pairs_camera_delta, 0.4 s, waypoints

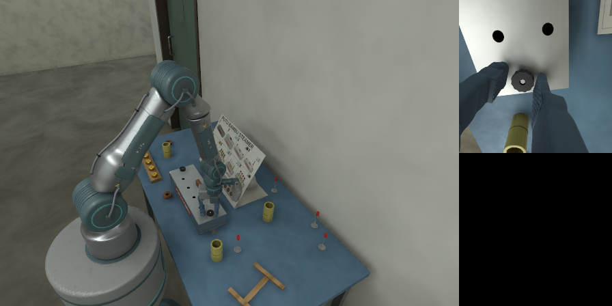R -64 252 1203, -1 80 60, 100 -3 6, 39. Base. Camera 1009, 1 -80 -60

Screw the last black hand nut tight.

position x=-8 y=-9 z=+11 rotation rx=+0.5 ry=-41.6 rz=-31.3
